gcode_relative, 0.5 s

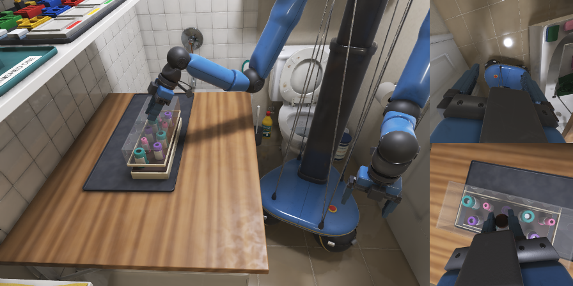R 517 -579 168, 43 -38 -82, -67 -74 -1, 29. L 511 149 55, 0 0 -100, 0 -100 0, 94. Camera 1078 -10 683, -66 -37 -66, -46 89 -4

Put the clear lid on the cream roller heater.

T1 G91 G1 X-0.4 Y-0.2 Z-23.2 A0.0 B0.0 C0.0 S20.1
